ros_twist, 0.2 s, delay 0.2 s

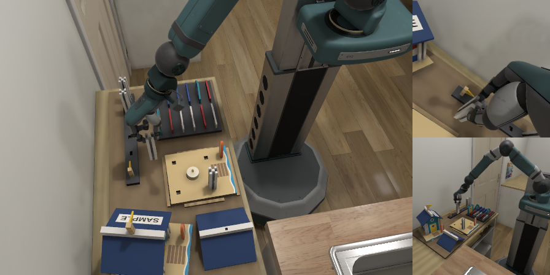R 244 -596 1038, 17 14 -98, -1 -99 -14, 6, tips 15 33 125, 16 64 125, 7 44 69. Base. Camera 733 -542 1741, -54 11 -83, 19 98 1

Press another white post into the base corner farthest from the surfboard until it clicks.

twist: {linear: {x: 0.145, y: 0.073, z: -0.054}, angular: {x: 0.00, y: -0.15, z: -0.04}}
gripper: {position: 0.000}
thumb: {thumb_x: 0.000, thumb_y: 0.000, thumb_z: 0.000}
index: {index_x: 0.000, index_y: 0.000, index_z: 0.000}
middle: {middle_x: 0.000, middle_y: 0.000, middle_z: 0.000}
cmd_vel: {linear: {x: 0.000, y: 0.000}, angular: {z: 0.00}}
